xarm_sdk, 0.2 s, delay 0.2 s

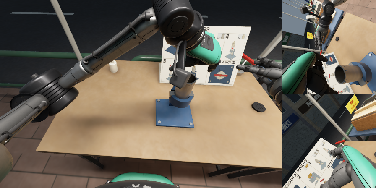R 480 -353 260, 85 51 -16, 50 -86 -9, 96, tips 15 -12 123, 21 106 124, 4 106 125, -13 107 122, -28 104 102. L 413 -132 283, 48 1 -87, -1 100 0, 71, tips 15 12 123, 15 -104 124, 6 -43 75, -10 -40 66, -22 -39 59. Base. Head 3 47. Camera 112 4 523, 63 4 -78, 6 -100 0
right.set_servo_cartesian([480.5, -352.7, 260.3, -150.5, -79.1, 1.0])
right.set_gripper_position(850)
right.move_thumb(15.0, -12.0, 123.1)
right.move_index(21.1, 105.7, 124.2)
right.move_middle(4.0, 106.3, 125.3)
right.move_ring(-12.5, 106.7, 121.6)
right.move_little(-28.1, 104.4, 102.2)
left.set_servo_cartesian([413.0, -131.9, 283.0, -179.9, 29.0, -179.2])
left.set_gripper_position(628)
left.move_thumb(14.9, 12.3, 122.9)
left.move_index(15.4, -103.8, 124.4)
left.move_middle(5.8, -43.4, 74.9)
left.move_ring(-10.0, -40.2, 65.7)
left.move_little(-21.6, -38.9, 59.4)
base.move(0.0, 0.0, 0.0)
head.move(3.3, 46.5)

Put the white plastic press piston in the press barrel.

right.set_servo_cartesian([480.4, -352.6, 260.4, -150.5, -79.1, 1.0])
left.set_servo_cartesian([444.0, -96.6, 296.1, -179.9, 29.0, -175.8])
left.set_gripper_position(430)
left.move_thumb(15.0, -3.7, 124.5)
left.move_index(15.4, -90.6, 125.6)
left.move_middle(6.4, -43.1, 75.4)
left.move_ring(-10.2, -40.0, 65.4)
left.move_little(-20.9, -38.9, 58.9)
base.move(0.1, 0.1, 0.0)
head.move(3.1, 46.4)
